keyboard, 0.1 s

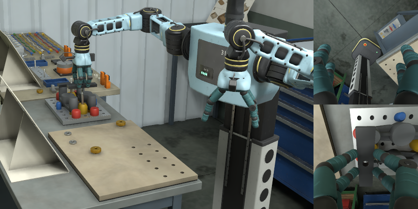R -274 672 2033, 0 100 -1, -43 1 90, 22, tips 18 -19 131, 19 19 131, -19 19 131, -19 -19 131. L 218 496 1274, 0 100 0, -98 0 21, 112, tips 19 66 131, 19 -66 131, -19 -66 131, -19 66 131. Base. Camera 831, 2 35 94, 100 -5 0

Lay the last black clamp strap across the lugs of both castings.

R> f1 w2 x15
